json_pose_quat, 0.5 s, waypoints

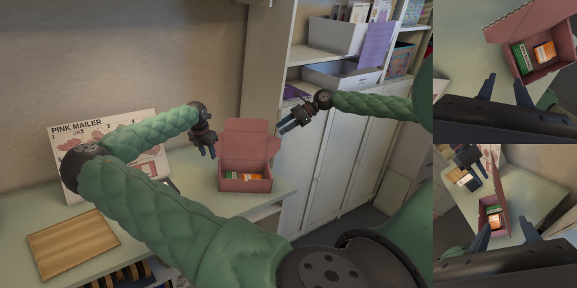R 854 -279 230, 30 71 -64, 91 -42 -3, 60. L 899 32 143, 6 -31 -95, -86 -49 10, 40. Base. Camera -66 473 782, 78 -39 -49, -42 -91 4
{"right": {"position": [0.854, -0.279, 0.230], "rotation": [0.242, -0.766, -0.483, -0.348], "gripper": 0.060}, "left": {"position": [0.899, 0.032, 0.143], "rotation": [0.119, 0.857, -0.490, 0.105], "gripper": 0.040}, "base": [0.000, 0.000, 0.000]}

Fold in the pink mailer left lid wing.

{"right": {"position": [0.855, -0.279, 0.229]}, "left": {"position": [0.943, 0.043, 0.148], "rotation": [0.180, 0.753, -0.613, 0.154], "gripper": 0.034}}
